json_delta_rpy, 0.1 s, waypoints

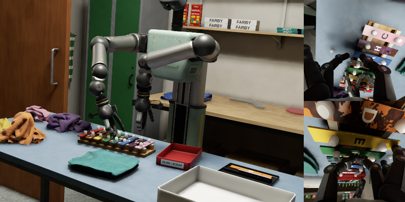R 556 85 860, -20 37 -91, -87 -49 -1, 0, tips 0 -5 141, 23 92 137, 0 4 144, -23 78 145. L 457 166 901, -4 -2 -100, 90 43 -5, 24, tips 0 22 144, 23 -102 130, 0 -20 147, -23 -98 133. Base. Camera 1764 1395 1380, -73 -66 -19, -68 73 8

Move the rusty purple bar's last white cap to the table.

{"right": {"position": {"x": -4.7, "y": -0.9, "z": -17.3}, "rotation": {"roll": -0.2, "pitch": 0.7, "yaw": -0.5}, "thumb": {"thumb_x": 0.0, "thumb_y": 34.6, "thumb_z": -25.3}, "index": {"index_x": 0.0, "index_y": -6.2, "index_z": 3.7}, "middle": {"middle_x": 0.0, "middle_y": -50.4, "middle_z": -50.2}, "ring": {"ring_x": 0.0, "ring_y": -0.4, "ring_z": 0.2}}, "left": {"position": {"x": 18.0, "y": 18.9, "z": -3.5}, "rotation": {"roll": 0.1, "pitch": 0.0, "yaw": 2.4}, "thumb": {"thumb_x": 0.0, "thumb_y": -0.1, "thumb_z": 0.1}, "index": {"index_x": 0.0, "index_y": -0.2, "index_z": 0.3}, "middle": {"middle_x": 0.0, "middle_y": 1.6, "middle_z": 0.1}, "ring": {"ring_x": 0.0, "ring_y": -3.7, "ring_z": -3.5}}, "base": {"forward": -0.3, "left": 0.7, "turn_left": 0.0}}
